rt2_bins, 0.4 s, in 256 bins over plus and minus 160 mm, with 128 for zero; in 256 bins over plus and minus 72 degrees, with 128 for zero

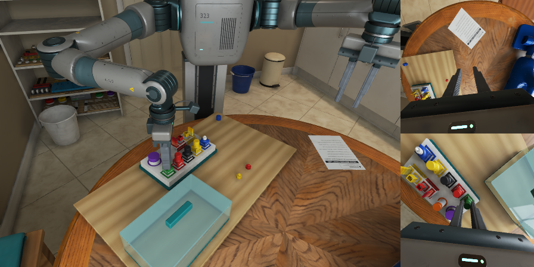R 585 -248 848, 0 1 -100, 99 -15 0, 20. L 615 271 1055, 0 0 -100, 77 64 0, 36. Camera 1129 -252 1382, -78 15 -61, 17 99 3

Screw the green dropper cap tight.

0 128 128 129 128 128 128 185 128 128 128 128 128 128 183
